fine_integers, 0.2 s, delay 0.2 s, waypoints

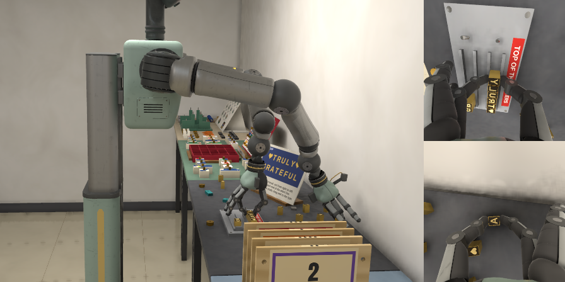R 685 -68 29, 50 4 -86, 18 -98 6, 16, tips 0 -18 145, 23 98 133, 0 15 147, -23 100 131. L 382 -33 43, -9 0 -100, 100 0 -9, 15, tips 0 17 144, 23 -79 145, 0 -15 146, -23 -78 145. Base. Camera 52 -1687 611, 11 98 -19, 99 -11 2
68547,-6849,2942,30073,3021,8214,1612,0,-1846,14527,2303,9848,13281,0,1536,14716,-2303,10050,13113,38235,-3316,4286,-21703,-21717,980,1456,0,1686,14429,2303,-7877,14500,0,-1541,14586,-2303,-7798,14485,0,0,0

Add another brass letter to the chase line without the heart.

68484,-6804,2845,30081,3154,8237,0,0,-591,14029,2303,9021,13855,0,-317,13849,-2303,9035,13929,38076,-3542,4080,-21892,-21906,611,38,0,681,13989,2303,-7955,14448,0,36,13872,-2303,-7763,14501,12,16,0
